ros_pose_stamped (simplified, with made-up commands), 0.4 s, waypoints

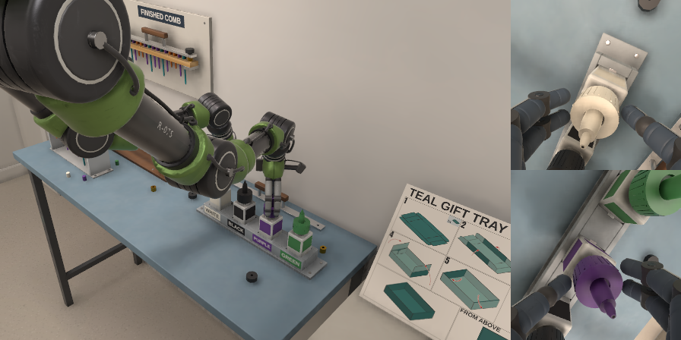R 669 -46 128, -18 -17 -97, -73 -63 25, 48, tips 0 -32 145, 12 32 146, -12 32 147. L 668 153 128, -17 -6 -98, 94 30 -18, 49, tips 0 34 145, 12 -33 147, -12 -32 147. Base. Camera -93 -639 804, 65 56 -50, 66 -75 3
right_pose: {position: {x: 0.6686, y: -0.0462, z: 0.1279}, orientation: {x: 0.903, y: -0.412, z: -0.049, w: 0.115}}
right_gripper: {position: 0.0475}
right_thumb: {thumb_x: 0.0000, thumb_y: -0.0324, thumb_z: 0.1448}
right_index: {index_x: 0.0115, index_y: 0.0320, index_z: 0.1464}
right_middle: {middle_x: -0.0115, middle_y: 0.0325, middle_z: 0.1467}
left_pose: {position: {x: 0.6677, y: 0.1529, z: 0.1279}, orientation: {x: -0.586, y: -0.805, z: 0.074, w: 0.053}}
left_gripper: {position: 0.0493}
left_thumb: {thumb_x: 0.0000, thumb_y: 0.0337, thumb_z: 0.1450}
left_index: {index_x: 0.0115, index_y: -0.0329, index_z: 0.1470}
left_middle: {middle_x: -0.0115, middle_y: -0.0325, middle_z: 0.1467}
base: {forward: 0.0000, left: 0.0000, turn_left: 0.000}

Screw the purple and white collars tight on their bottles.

right_pose: {position: {x: 0.6665, y: -0.0445, z: 0.1280}, orientation: {x: 0.986, y: 0.110, z: 0.013, w: 0.121}}
right_gripper: {position: 0.0494}
right_thumb: {thumb_x: 0.0000, thumb_y: -0.0333, thumb_z: 0.1453}
right_index: {index_x: 0.0115, index_y: 0.0327, index_z: 0.1464}
right_middle: {middle_x: -0.0115, middle_y: 0.0326, middle_z: 0.1467}
left_pose: {position: {x: 0.6675, y: 0.1543, z: 0.1284}, orientation: {x: -0.090, y: -0.992, z: 0.088, w: 0.006}}
left_gripper: {position: 0.0498}
left_thumb: {thumb_x: 0.0000, thumb_y: 0.0333, thumb_z: 0.1451}
left_index: {index_x: 0.0115, index_y: -0.0335, index_z: 0.1470}
left_middle: {middle_x: -0.0115, middle_y: -0.0330, middle_z: 0.1467}
base: {forward: -0.0001, left: -0.0001, turn_left: 0.000}
